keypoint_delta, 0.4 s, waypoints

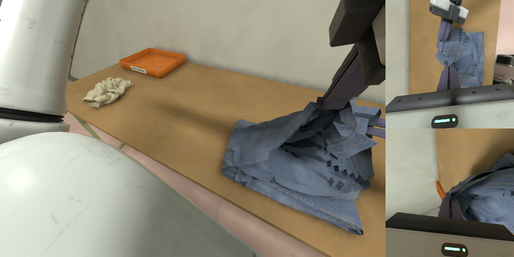R 375 224 230, -42 39 82, -23 83 -51, 4. L 244 132 185, 43 87 25, -27 39 -88, 3. Base. Head 35 48. Camera 1184, 0 74 67, 100 0 0

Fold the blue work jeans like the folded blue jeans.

R507499485503505499505498504 L506500491503497500502500492 B503500509
